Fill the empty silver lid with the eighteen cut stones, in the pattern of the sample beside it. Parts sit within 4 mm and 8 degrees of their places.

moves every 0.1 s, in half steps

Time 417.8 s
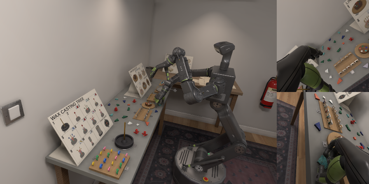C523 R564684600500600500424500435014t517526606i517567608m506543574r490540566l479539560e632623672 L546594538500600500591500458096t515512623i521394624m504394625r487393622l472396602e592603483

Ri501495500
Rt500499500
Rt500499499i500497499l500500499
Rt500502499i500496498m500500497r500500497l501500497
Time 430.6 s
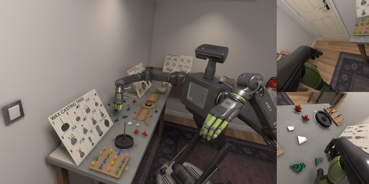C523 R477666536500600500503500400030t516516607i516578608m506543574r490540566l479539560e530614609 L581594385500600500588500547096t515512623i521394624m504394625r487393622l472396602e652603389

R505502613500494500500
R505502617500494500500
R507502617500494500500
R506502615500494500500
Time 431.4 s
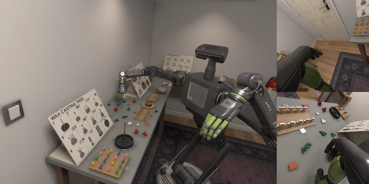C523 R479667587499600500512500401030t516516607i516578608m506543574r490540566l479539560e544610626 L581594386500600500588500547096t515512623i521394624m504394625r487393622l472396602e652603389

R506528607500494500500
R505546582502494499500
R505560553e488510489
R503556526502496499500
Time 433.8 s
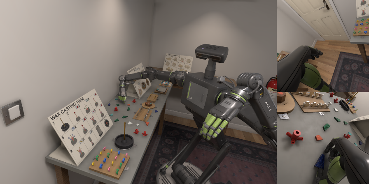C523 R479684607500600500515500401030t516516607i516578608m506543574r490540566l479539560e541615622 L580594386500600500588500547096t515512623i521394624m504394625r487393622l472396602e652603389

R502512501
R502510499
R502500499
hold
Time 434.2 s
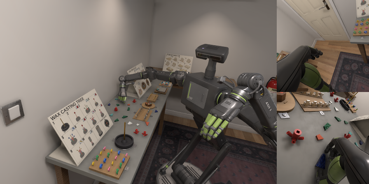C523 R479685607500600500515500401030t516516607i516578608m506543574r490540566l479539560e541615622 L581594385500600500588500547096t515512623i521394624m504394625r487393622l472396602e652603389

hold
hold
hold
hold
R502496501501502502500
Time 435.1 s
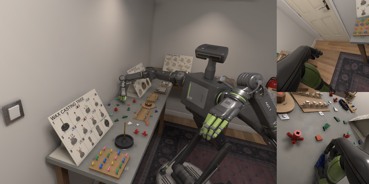C523 R479684608500600500514500401023t516520607i516574608m506543574r490540566l479539560e542614623 L581594386500600500588500547096t515512623i521394624m504394625r487393622l472396602e652603389

Ri500495500
Ri500495500
Rt499498499i500499499
Rt500501498i501497498m500500498r500500498l500501498
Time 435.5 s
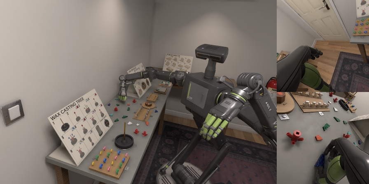C523 R479683608500600500514500401021t517521607i517570608m506543574r490540566l479539560e542614623 L581594386500600500588500547096t515512623i521394624m504394625r487393622l472396602e652603389

Rt500502499m500500497r500500497l501500497
Rt500504499i500496499m500500497r500500497l501500497
Rm500500497r500500497l501500497
Ri501495499m500500497r500500497
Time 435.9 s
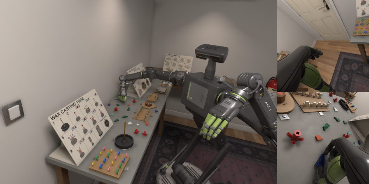C523 R479684608500600500514500401020t517521607i517570607m506544570r490540562l479539556e542614623 L580594386500600500588500547096t515512623i521394624m504394625r487393622l472396602e652603389

Rm500500497r500500497l500500498
R502500499i501494498m500500497l500501498
R502486499t500506498i501491497m500500497r500501498
R502464499m500500497l500501498
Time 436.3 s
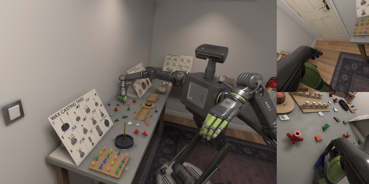C523 R479682608500600500514500401020t517521607i517570608m506544566r491540559l479540553e542614624 L580594386500600500588500547096t515512623i521394624m504394625r487393622l472396602e652603389

R502438501t500507498m500500497r500501498
R502418501m500501498
R504402501t500506498r499501498l500501499
R504390501i501492498m500501499
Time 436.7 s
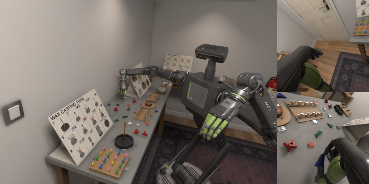C523 R479665608499600500514500401021t517521607i517570608m506544564r490541557l479541552e545609627 L580594386500600500588500547096t515512623i521394624m504394625r487393622l472396602e652603389

R504384499t500505498i501493498r499501499l500501499
R502384499r500502499
R502386499t499504498i501494497
R504388499i501495498r500501500
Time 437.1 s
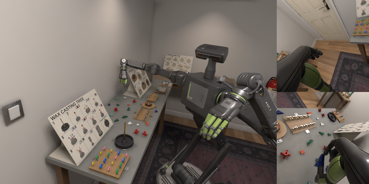C523 R479639608499600500514500401021t517521607i517570608m506545563r490543556l478542551e544605626 L580594386500600500588500547096t515512623i521394624m504394625r487393622l472396602e652603389

R506406500t499503499m500500501r500500501l500499501
R504422499t500502499m500499502r500499502l501499502e479468477
R503440497m500499503e485458484
R503456497500498500500i501495498r500499502e490460488
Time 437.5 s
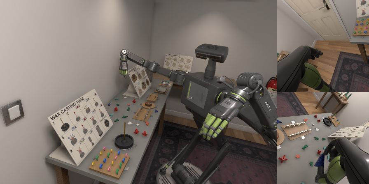C523 R479621608500600500513500401020t517522607i517570608m506544565r490542558l479541553e541598623 L580594386500600500588500547096t515512623i521394624m504394625r487393622l472396602e652603389

R504474501l500500501e498474492
Rm500500501e494484495
hold
R502502499
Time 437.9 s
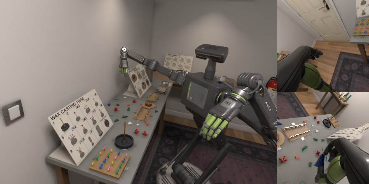C523 R479617608500600500514500401020t517522607i517570608m506544567r490542559l478541553e540595622 L580594386500600500588500547096t515512623i521394624m504394625r487393622l472396602e652603389

hold
B501501496
B502504488
B504508476
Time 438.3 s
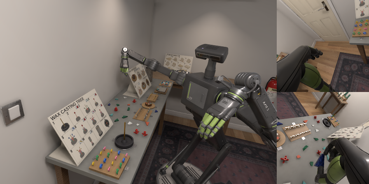C523 R481617611500600500512500401020t517522607i517570608m506544567r490542559l478541553e542595623 L577594386500600500589500545096t515512623i521394624m504394625r487393622l472396602e650603388

B506512465
B507515455
B509518447
B511521439
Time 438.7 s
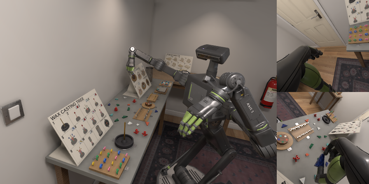C523 R496617623500600500497500400020t517522607i517570608m506544567r490542559l478541553e556595626 L558594387500600500595500532096t515512623i521394624m504394625r487393622l472396602e632603379

B512523432
B512524427
B513525424
B514525423
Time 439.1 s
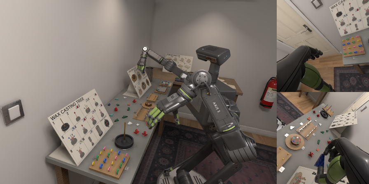C523 R522617638500600500475500403020t517522607i517570608m506544567r490542559l478541553e580595628 L529594394500600500600500509096t515512623i521394624m504394625r487393622l472396602e600603370

B514525424
B514525425
B513524429
B511522434
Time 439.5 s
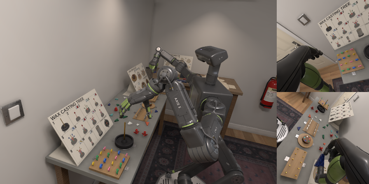C523 R551617647500600500453500412020t517522607i517570608m506544567r490542559l478541553e606595624 L502594408500600500599500487096t515512623i521394624m504394625r487393622l472396602e566603368

B510519442
B509517449
B507514459
B505511468
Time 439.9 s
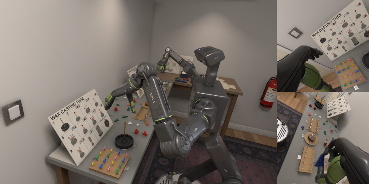C523 R569617649500600501441500419020t517522607i517570608m506544567r490542559l478541553e622595618 L486594420500600500596500472096t515512623i521394624m504394625r487393622l472396602e542603372

B503507479
B501503491
hold
hold
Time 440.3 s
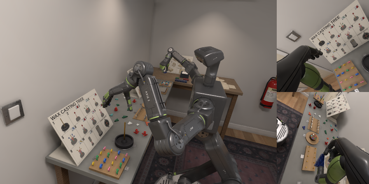C523 R573617650500600500439500421020t517522607i517570608m506544567r490542559l478541553e626595616 L484594422500600500595500470096t515512623i521394624m504394625r487393622l472396602e537603373

hold
hold
hold
hold
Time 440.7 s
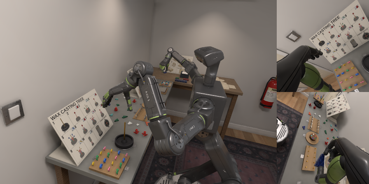C523 R573617650500600500439500421020t517522607i517570608m506544567r490542559l478541553e626595616 L484594422500600500595500470096t515512623i521394624m504394625r487393622l472396602e537603373

hold
hold
R499510511500510500500
R495522524499522498500
R490536538498532499500
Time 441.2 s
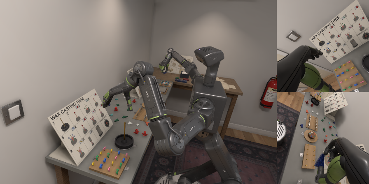C523 R572619653501600500433501426020t517522607i517570608m506544567r490542559l478541553e625595616 L484594422500600500595500470096t515512623i521394624m504394625r487393622l472396602e537603373

R487544549498544501500
R486548558500554500500
R487548562500560500500t499502499r500500501
R488548560500562500500
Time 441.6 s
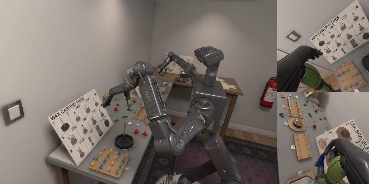C523 R569630665501600498410500457020t517522607i517570608m506544567r490542559l478541553e623598616 L484594422500600500595500470096t515512623i521394624m504394625r487393622l472396602e537603373

R489544555502562499500
R490540551502562501500
R491540548502562501500
R494538545502562501500
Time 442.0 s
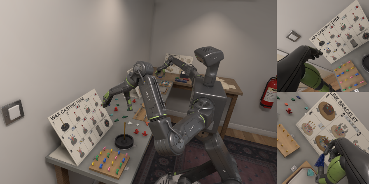C523 R567639677501600498400501503020t516521607i517570608m506544567r490542560l478541554e627601616 L484594422500600500595500470096t515512623i521394624m504394625r487393622l472396602e537603373

R497536540502562501500
R498536536501562502500
R501536533501562502500
R502534529501562502500
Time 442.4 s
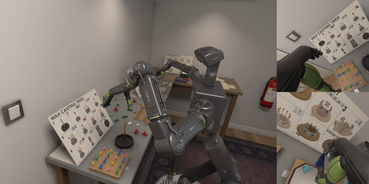C523 R566648686500600498412501548020t516521607i517570608m506544567r490542560l478541554e631603616 L484594422500600500595500470096t515512623i521394624m504394625r487393622l472396602e537603373

R503534526501562502500
R507534523500562500500
R510534520500562500500
R511534516500562500500e494496500 Le493496504
